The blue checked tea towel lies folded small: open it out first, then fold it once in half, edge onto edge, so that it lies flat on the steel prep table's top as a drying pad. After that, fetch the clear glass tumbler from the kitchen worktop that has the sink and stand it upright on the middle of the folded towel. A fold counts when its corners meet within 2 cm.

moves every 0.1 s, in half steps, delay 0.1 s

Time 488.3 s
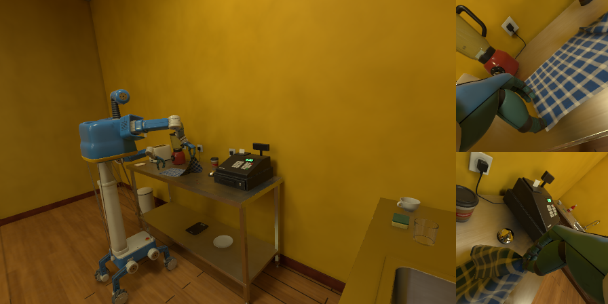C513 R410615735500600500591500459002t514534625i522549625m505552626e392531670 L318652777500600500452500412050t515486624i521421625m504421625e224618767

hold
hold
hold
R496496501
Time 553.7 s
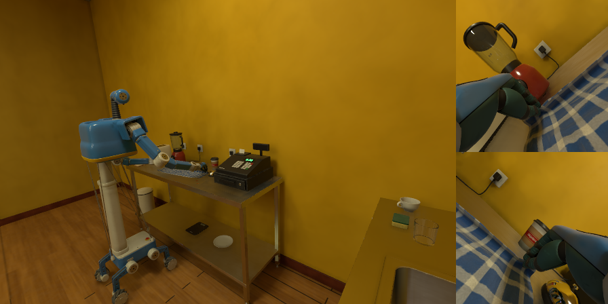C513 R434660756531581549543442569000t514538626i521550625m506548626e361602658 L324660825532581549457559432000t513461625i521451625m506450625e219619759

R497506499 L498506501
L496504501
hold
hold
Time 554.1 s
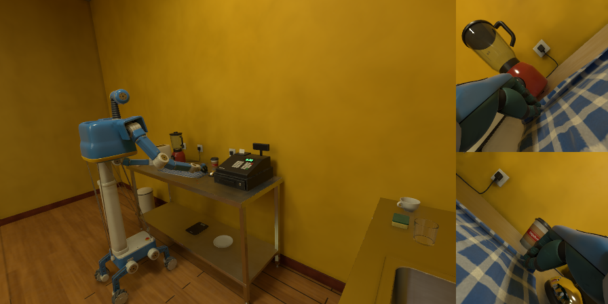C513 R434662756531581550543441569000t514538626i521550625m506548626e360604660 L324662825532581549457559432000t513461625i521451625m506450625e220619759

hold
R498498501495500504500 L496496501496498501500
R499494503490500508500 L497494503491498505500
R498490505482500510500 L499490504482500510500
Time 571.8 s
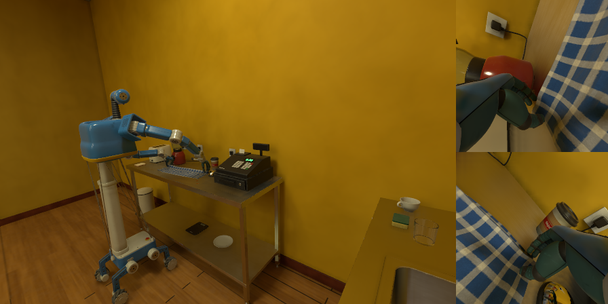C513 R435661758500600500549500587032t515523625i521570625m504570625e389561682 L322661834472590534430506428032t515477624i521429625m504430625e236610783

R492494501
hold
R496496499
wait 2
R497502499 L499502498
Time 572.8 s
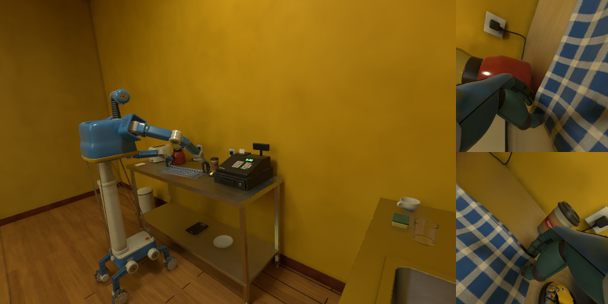C513 R435662758500600500549500587032t515523625i521570625m504570625e388562683 L323662833472590533430505428032t515477624i521429625m504430625e237610783

hold
R496496499 L497498499
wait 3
R496496499 L496500501
R496498499 L496502501
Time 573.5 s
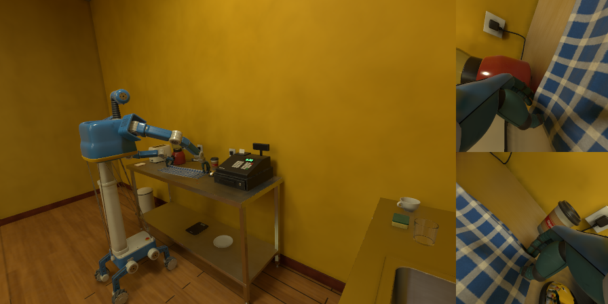C513 R435663758500600500549500587032t515523625i521570625m504570625e388563683 L323663833472590533430505428032t515477624i521429625m504430625e237611782

R496500499 L497502499
L497500499
L497500499
R496496499 L496500501
hold
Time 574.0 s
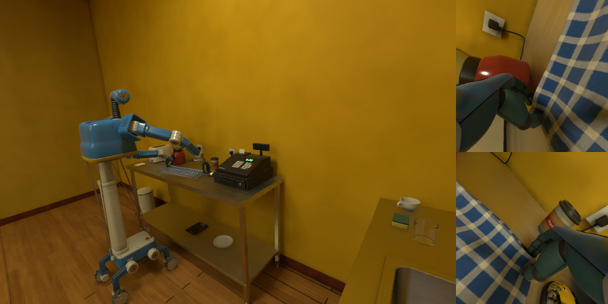C513 R435664758500600500549500587032t515523625i521570625m504570625e388563683 L323664833472590533431505428032t515477624i521429625m504430625e237611782

hold
Rt501500500
R496498499t501488500i500511500m500511500 L496500499t500513500i500488500m500488500
R494498496t501477499i500518500m500517500 L494500496t500523499i500482500m500483500
R493498492t501475498m500516500 L491498493t501525499m500484500
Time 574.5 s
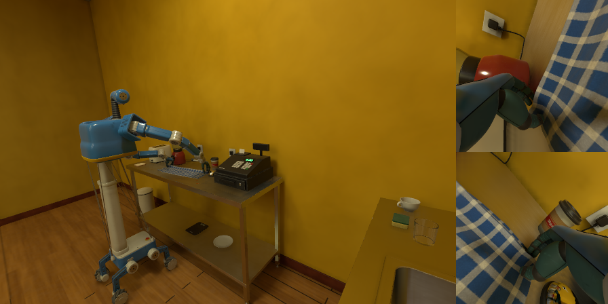C513 R435664758500600500549500587036t515522625i521572626m504573625e388563683 L323664833472590533430505428036t515478624i521427625m504427625e237611782

R492498490t500480498i500509500 L491500493t502520498
R493496492t500489498 L492500496
R494496494t499501500 L492498496500500500500
R494496496t499508501 L492498496t502501500
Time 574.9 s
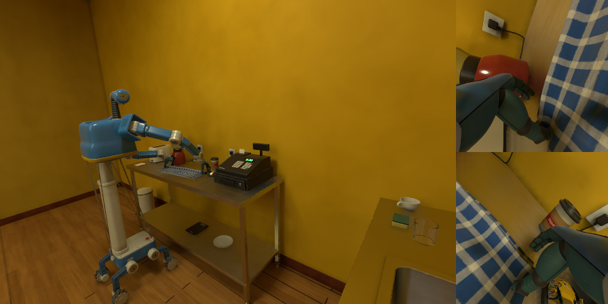C513 R434664756500600500549500587077t516496623i521588626m504588625e388562682 L322664832472590533430505428077t515504623i521412625m504412625e236611782

R494496496t499509502 L494498496t501498501
R494496494t500506501 L494498494500500500500t501496501
R494498494t500504501 L492500494t501495501
R494498494t500503500 L492500496498500501500t501494500
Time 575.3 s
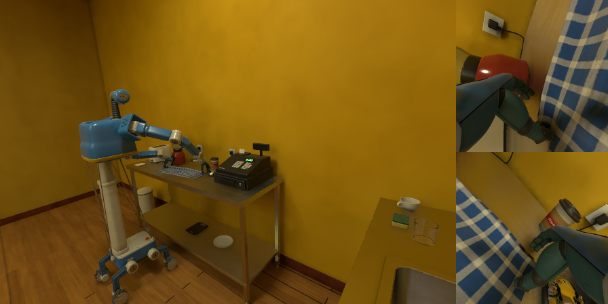C513 R434664755500600500549500587070t515503624i521588626m504588625e389562681 L321664831472590533430505428076t515503623i521412625m504412625e235611781

R494498494 L494500496t501495500
R495498493 L495500498t501496500
L495498498t501496501
R495498498
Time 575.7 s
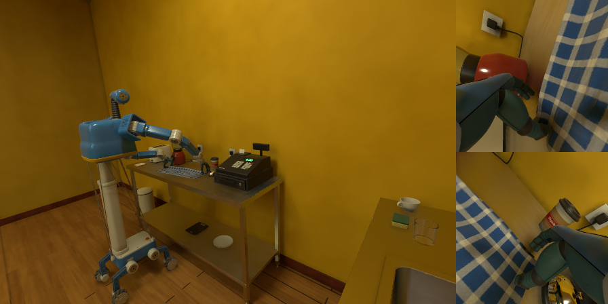C513 R433664754500600500549500587067t515506624i521588626m504588625e389561680 L320664830471590532430503428070t515497624i521412625m504412625e234612781

hold
Rt500499500
hold
Rt500498500
R496494499t500503500i500496500m500496500 L498496501t500497500i500502500m500501500
R495488498 L499488498499500498500t500488500i500508500m500504500
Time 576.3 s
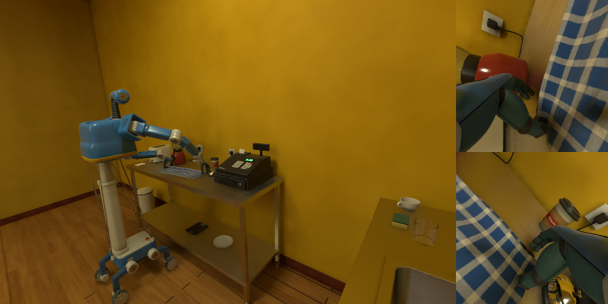C513 R433664754500600500549500587067t515506624i521588626m504588625e389561680 L319664830471590532430503428068t515495624i521412625m504412625e234612781

R494476496t500501500i500501500m500499500 L498478494496498495500t500496500i500503500m500502500
R489462493t500508500i500497500m500498500e509468484 L495466487493494492500t500486499i500510500m500506499
R480458479502502499500t500501500i500501500m500499500e510470461 L486460473489492487500t500503500i500499500m500501500
R468460462502504499500t500506500i500496500m500497500e506480432 L476460455488490485500m500501500
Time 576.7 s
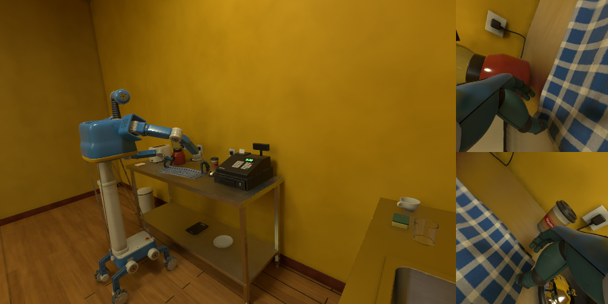C513 R433660753500600500549500587062t515509624i521586626m504586625e391556678 L320660828473592529432503427056t515487624i521418625m504415625e233612780

R458466445500506500500t500497500i500499500m500499500e500490415 L464466438486488484500
R449476431500508500500t500498500e491498408 L452476423485486482500
R444482424500510500500m500501500e484500406 L446482417483486481500
R443486422499510498500e482494411 L443486414483484481500
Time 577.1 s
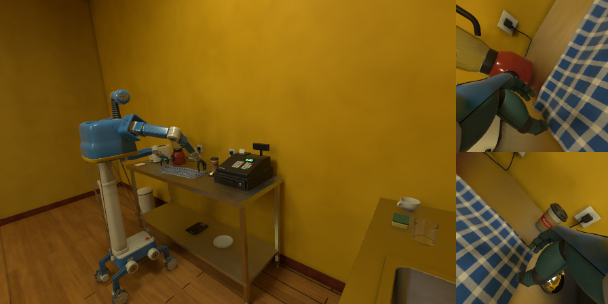C513 R425654742500600500553500585058t515511624i521584626m504583625e390553660 L313653815484597517439504421059t515490625i521416625m504416625e223616773

R445488428499510498500t500499500 L446490417483486482500
R451488437500508500500 L454492427486488484500
R464490451500506500500 L464492445489490487500
R474496467500504500500 L474496462493494492500e472494469
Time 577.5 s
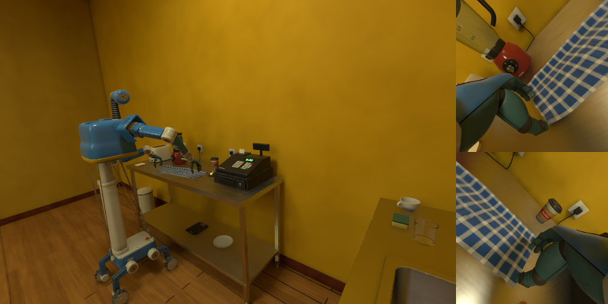C513 R414651726501600500559499581059t515510624i521584626m504584625e386551642 L303651797496600504448502415059t515490625i521416625m504416625e210619759

R486496484 L485498480497496497500
R494498496 L494498494497498499500
hold
hold
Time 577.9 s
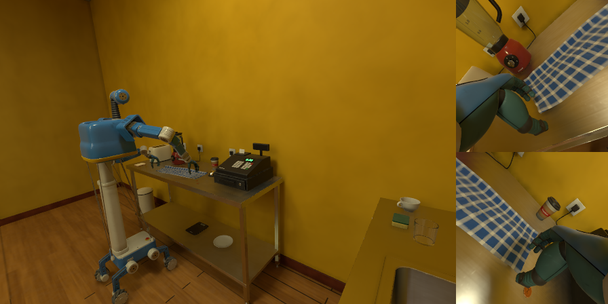C513 R410651722501600500560499580060t515509624i521584626m504584625e384550638 L299651791500600501451501413059t515490625i521416625m504416625e206618754

hold
hold
hold
R497498497
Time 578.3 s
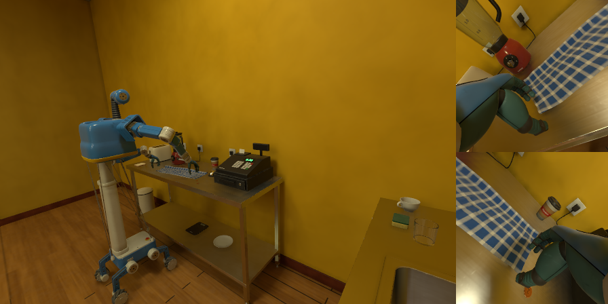C513 R410651722501600500560499580060t515509624i521584626m504584625e384550638 L299651792500600500451500413059t515490625i521416625m504416625e206618754

hold
hold
hold
Rt500505500i500496500m500495500 Lt500494500i500506500m500506500
R499500503 L499502503t500488500i500512500m500512500
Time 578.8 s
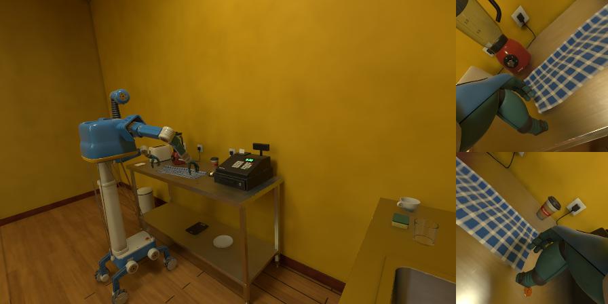C513 R410651721501600500560499580060t515509624i521584626m504584625e384550638 L299651792500600500451500413059t515490625i521416625m504416625e206618754

R501506508500502500500t500505500i500496500m500495500 L501508504500502500500t500488500i500512500m500512500
R501514516t500504500i500495500m500495500 L507516508500504500500t500493499i500504499m500502499
R503518522501502502500t500504500i500495500m500496500 L510520511500506500500t500498500i500503500m500503500
R505522520t500501500i500499500m500499500 L508524512500506500500t500494499i500505500m500503500
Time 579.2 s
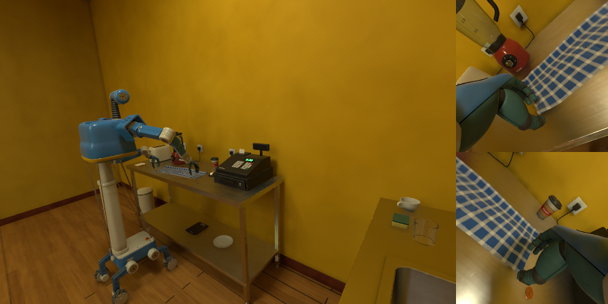C513 R411653723501600500561499579049t515515624i521579626m504578625e385552640 L300653792500600500450500414037t515479624i521428625m504427625e206618755

R503520516500502500500t500508499i500495499m500497499 L505526509t501484497i499512498m500507499
R499520509t500502500i500499500m500499500 L501526504500502500500t500496500i500502500m500501500
R497522503t500506499i500495499m500497499 L500524500t500505501i500496501
R496520499t500498500i500501500m500500501 L497522499499502498500
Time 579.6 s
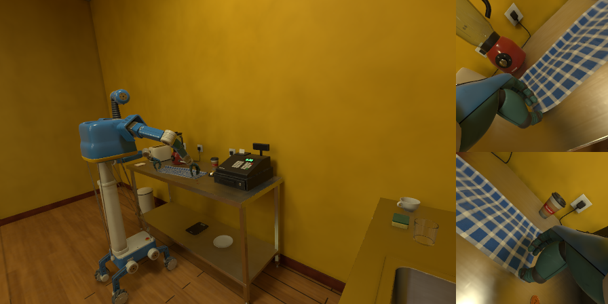C513 R412658727500600500562500578039t515520624i521574625m504575625e385558643 L302659794499600500447500415021t516469623i521435624m504431624e207618756

R497518499m500501500 L497520499
R498514501 L498516501i500499500
R498510501 L498512501
R496506501 L496506499
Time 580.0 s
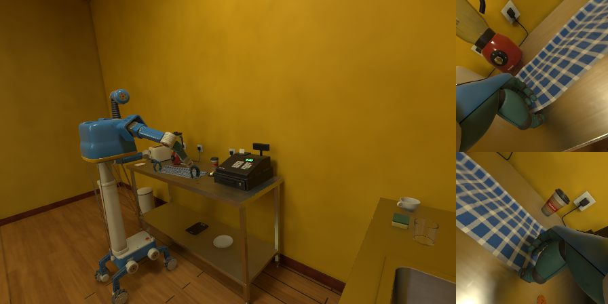C513 R412663727500600500562500578041t515519624i521575625m504575625e384561645 L302664794500600500446500416034t515478624i521429626m504429625e207618756

hold
R497502499 L496504499m500499501
Rm500500501 Li500499500m500499501
hold
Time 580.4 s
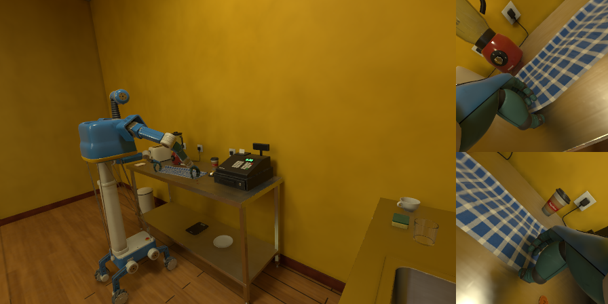C513 R412664727500600501562499578041t515518624i521575625m504575625e384562645 L303664794501600501446501416034t515478624i521429625m504429625e207618755

hold
Ri501501500m499501501
Lm500498501
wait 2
Rt500504500i499496500m500496500 L497502499t500494500i500504500m500504501
Lm500504500
Rt500504500i500496500m500495500 Li500505500m500505500
Rt500503500i500496500m500496500 Lt500495500i500505500m500505500
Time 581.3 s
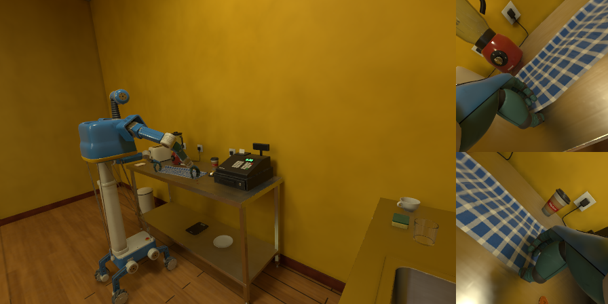C513 R412664727500600501562499579037t515521624i521573625m504572625e384563645 L303664794500600501446501416027t515474625i521431625m504432625e207618755

Rt500503500i500496500m500496500 Lt500496500i500505500
Rt500503500i500496500m500496500 Lt500496500i500505500m500504500
Rt500503500i500496500m500497501 Lt500495500i500505500m500504500
Rt500503500i500496500m500497501 Li500505500m500504501
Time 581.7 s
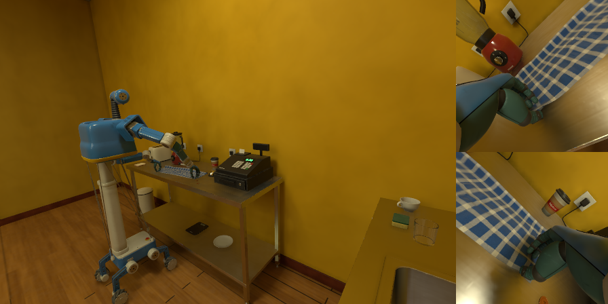C513 R412664727500600501562499579029t515524624i521569625m504567624e384563645 L303664794500600500446501416017t516469625i521437625m504437625e207618755

Rt500503500i500496500m500496501 Lt499495500i500505500m500504501
Rt500498500i500496500m500496500 Lt499495500i500505500m500505500
Ri500496500m500496500 L496504499t500493500i500506500m500505500
Ri500496500m500496500 Lt500493500i500506500m500505500
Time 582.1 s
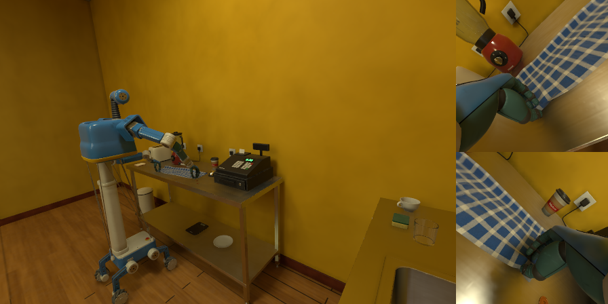C513 R412664727500600501562499579022t516527624i521565625m504563625e384562645 L303664795500600500446501416011t515467625i521441626m504441626e207618755

Ri500496500m500496500 Lt500491499i500507499m500506500
Ri500495500m500496500 Lt500496499i500508499m500506500
Ri500495500m500496501 Li500507498m500500499
Ri500495500m500496501 Lt501489497m500502499
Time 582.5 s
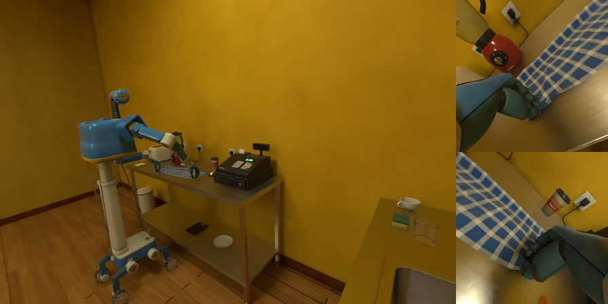C513 R412664727500600501562499578019t515524624i521559625m504558624e384562645 L303664795500600500446501416001t514463626i521447626m504447626e207618756

Ri500495500m500496500 Lt502478492i499510495m500505497
Ri500495500m500496500 Lt504468486i498516492m501509496
Ri500495500m500496501 Lt504467485i497518491m501510495
Ri500495499
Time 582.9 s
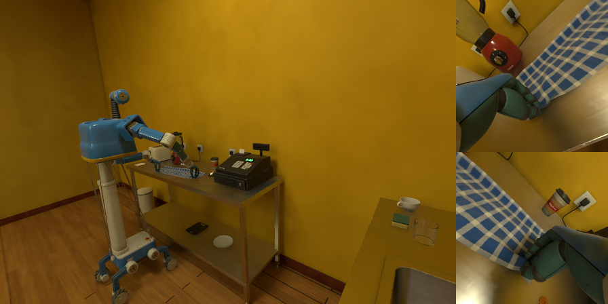C513 R412664727500600501562499578014t515524624i521553625m504552625e384562645 L302664794500600500446500416000t514461625i522449625m504447625e207618756

Ri500495499m500496501
Rt500512498i499494498m500498499
Rt501523494i499488495m501496497
Rt503531489i498483491m501493495
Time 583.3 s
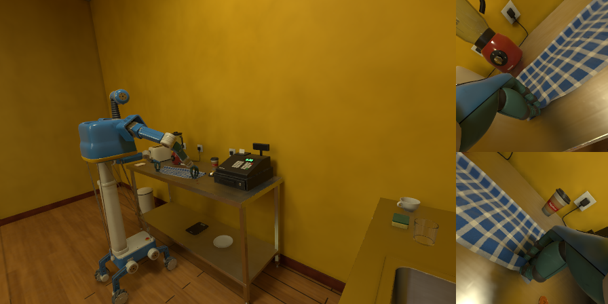C513 R412664727500600501562499578009t515524624i521548625m504547625e384562645 L302664794500600500446500416000t514460625i522450625m504447625e207618756

Rt503529490i497484491m501492496
Ri495486492
Ri497483491m500491496
hold
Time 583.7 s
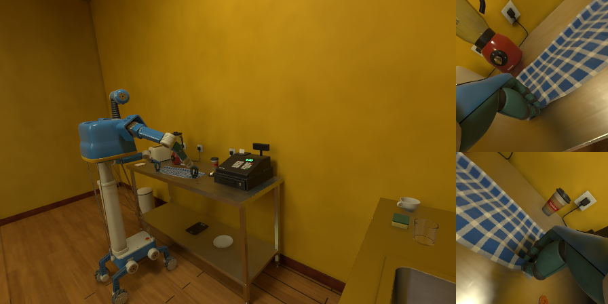C513 R412664727500600500562500578000t515531624i521546624m507546624e384562645 L302664794500600500446500416000t514460625i522450625m504447625e207618756

Rt503528490
Rt503529489
hold
R500498500 L498500501
R501492502 L499494503
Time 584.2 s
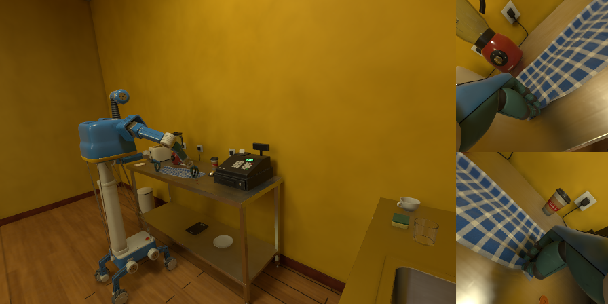C513 R412664727500600500562500578000t515531624i521546624m503545624e384562645 L302664794500600500446500416000t514460625i522450625m504447625e207618756

R501480504502498499500 L501480508502500499500
R504464505503496497500 L505464513
R505448509503496497500 L506450517504500499500
R506436511503494497500 L507438521503500497500
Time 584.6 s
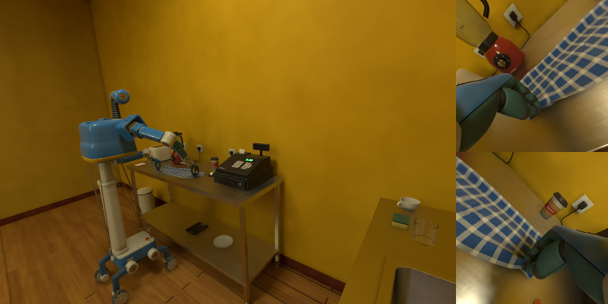C513 R413659728501600502561498580000t515531624i521546624m503546625e385560644 L304659797500600501446501416000t514460625i522450625m504447625e208618757

R508426516505494496500 L511430526505500496500
R514422521505494496500 L516424533505502496500
R517424524505496496500 L521424537505502496500
R523424530507498495500 L526426546507502495500e536490549
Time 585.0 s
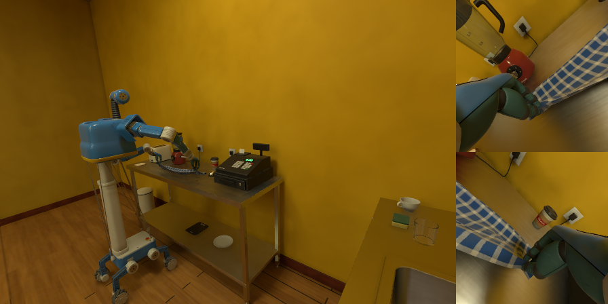C513 R416644732504600505557494582000t515531624i521546624m503546625e386550643 L307644803503600505445506416000t514460625i522450625m504447625e212618762

R525428536507500495500 L532430550509504495500
R530428543509502495500 L537428557509504495500
R532430544508502493500 L540432560509504495500
R535428547508504493500e510476524 L544430565508504493500
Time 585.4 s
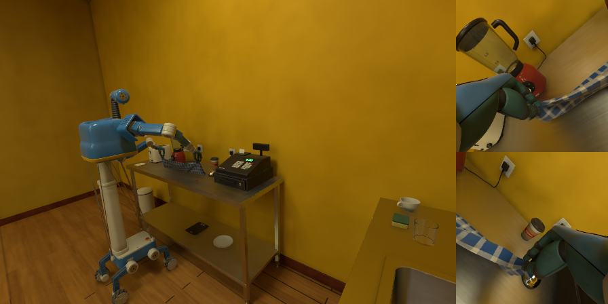C513 R423629740507599511557487581000t515531624i521546624m503546625e387544644 L315628815507599511444513418000t514460625i522450625m504447625e220616772

R533432546508504493500 L541432562508504493500e549476555
R533432546508504493500 L540432560508504493500
R526440540507504495500 L534440554509502495500
R521450531507504495500 L528452545507502495500
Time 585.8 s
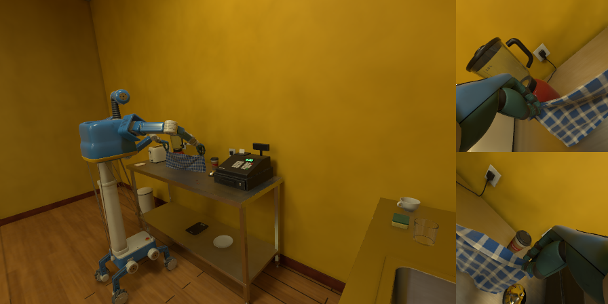C513 R431614750512598516558480579000t515531624i521546624m503546625e389539649 L325615828511598516442520421000t514460625i522450625m504447625e231611784

R514462523505502496500 L519464531505502496500
R509474514503500497500 L511474519503502497500
R503482508 L504484511
R499490503502500499500
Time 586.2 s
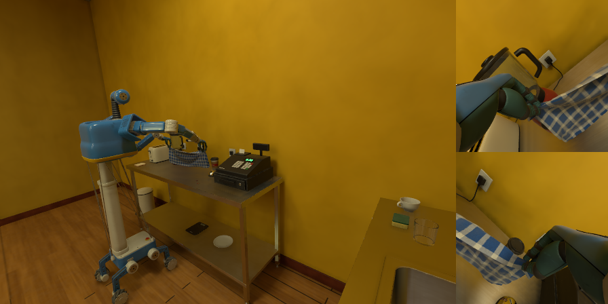C513 R435608755514597519559476577000t515531624i521546624m503546624e390538652 L330608835514597519441523422000t514460625i522450625m504447625e237607789

hold
hold
hold
hold
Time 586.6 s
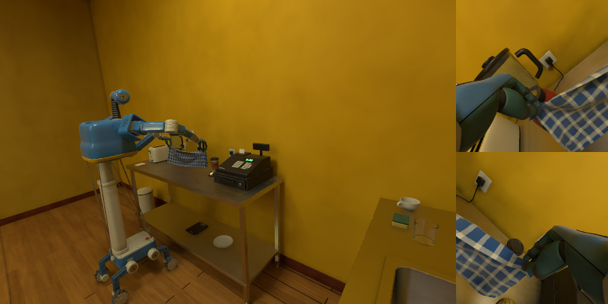C513 R435607755514597519559476577000t515531624i521546624m503546624e390537652 L330608835514597519441523422000t514460625i522450625m504447625e237606790

hold
hold
hold
hold
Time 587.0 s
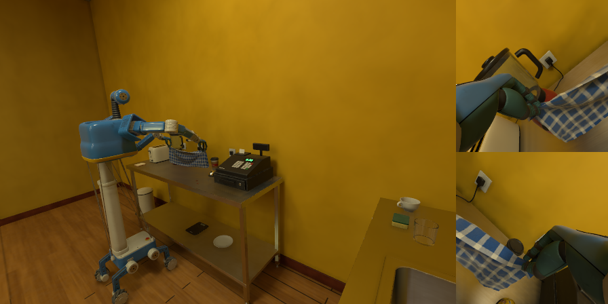C513 R435607755514597519559476577000t515531624i521546624m503546624e390537652 L330608835514597519441523422000t514460625i522450625m504447625e237606790

hold
hold
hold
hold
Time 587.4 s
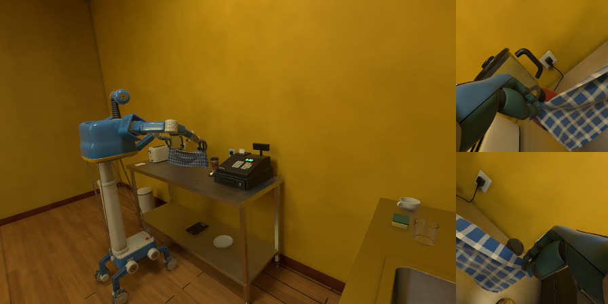C513 R435607755514597519559476577000t515531624i521546624m503546624e390537652 L330608835514597519441523422000t514460625i522450625m504447625e237606790

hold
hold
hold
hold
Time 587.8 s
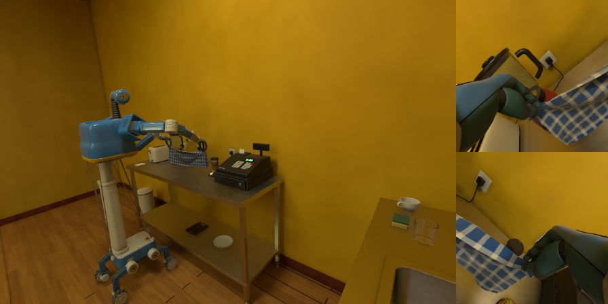C513 R435608755514597519559476577000t515531624i521546624m503546624e390537652 L330608835514597519441523422000t514460625i522450625m504447625e237606790

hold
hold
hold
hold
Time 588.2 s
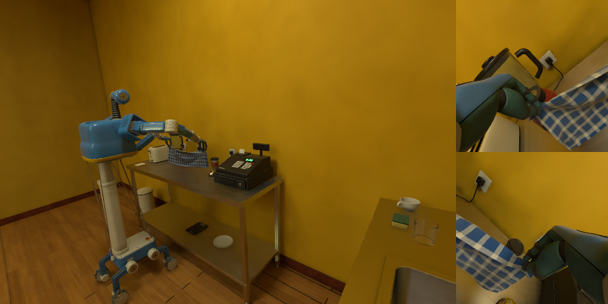C513 R435607755514597519559476577000t515531624i521546624m503546624e390537652 L330608835514597519441523422000t514460625i522450625m504447625e237606790

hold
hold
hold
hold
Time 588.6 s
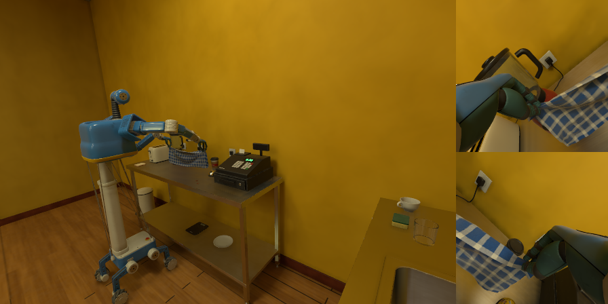C513 R435607755514597519559476577000t515531624i521546624m503546624e390537652 L330608835514597519441523422000t514460625i522450625m504447625e237606790

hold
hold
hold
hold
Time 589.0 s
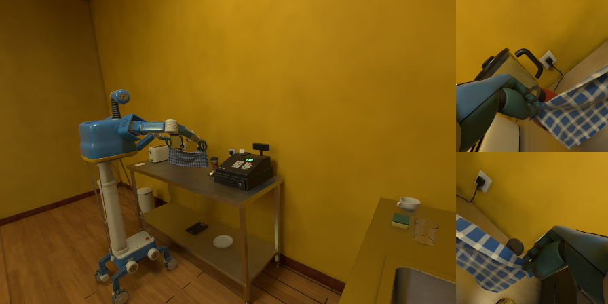C513 R435607755514597519559476577000t515531624i521546624m503546624e390537652 L330608835514597519441523422000t514460625i522450625m504447625e237606790

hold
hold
R497502499 L496500499
R497508499498500501500 L494506500
R495516493495500504500 L490518497502500499500
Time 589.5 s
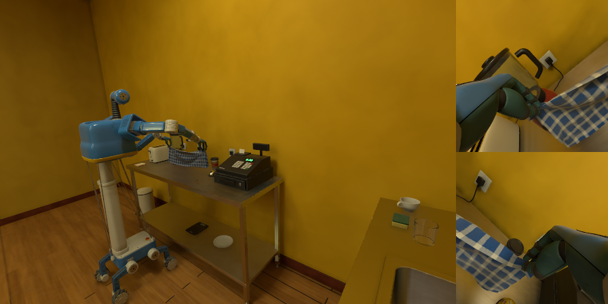C513 R435608755514597519559476577000t515531624i521546624m503546624e390538652 L330608835514597519441523422000t514460625i522450625m504447625e237606790

R492526488493500505500 L484528491
R481540475491500505500 L475540477
R467552461488500508500 L465550461
R459556449486500509500 L457558449499500498500
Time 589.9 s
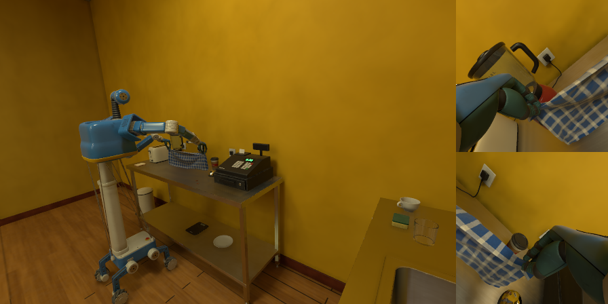C513 R433615752511598514560482578000t515531624i521546624m503546625e390539652 L327615833514597520441524423000t514460625i522450625m504447625e232609786

R455560444484500510500 L453562442
R455560444487500511500 L453560442
R455560444487500511500 L453562442e439514447
R458560445486500509500 L455564444e439510447
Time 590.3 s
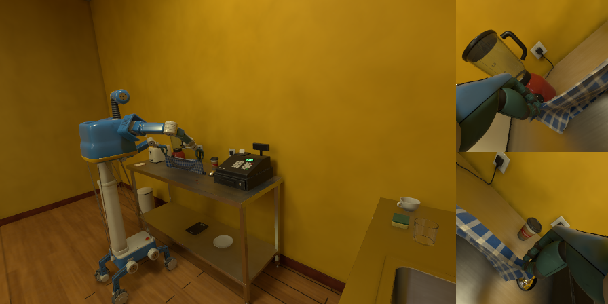C513 R424628741503600504560495579000t515531624i521546624m503546625e389541648 L318628821515597519442524423000t514460625i522450625m504447625e220615774

R456560447486500509500 L456562445e443508446
R459558449488500508500 L456558447
R460554450490500508500 L459554449
R463550454490500508500 L462550452
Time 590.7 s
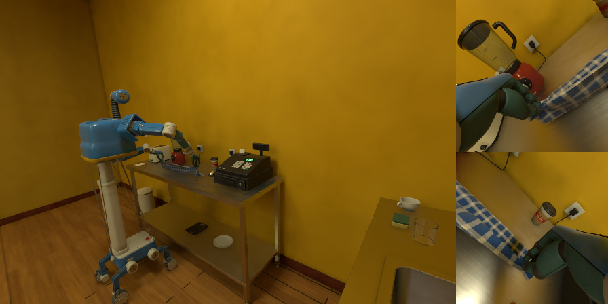C513 R416642729496600495561506579000t515531624i521546624m503546624e388544645 L309642809515597519442524423000t514460625i522450625m504447625e207617762

R464546457490500508500 L463548456
R467542461490500508500 L467544459
R470538464490500508500 L468538462
R474528469492500507500 L472530467
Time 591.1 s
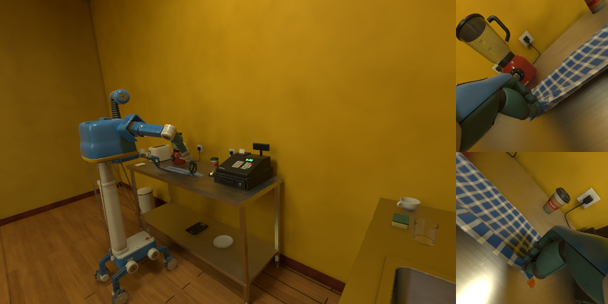C513 R408653719491599487560516579000t515531624i521546624m503546624e387547643 L302653799515597519441524423000t514460625i522450625m504447625e198616751

R478522474491500505500 L478524474
R483514481493500505500 L483516481
R490506489495500504500 L488508489e490496495
L494502496e495496504
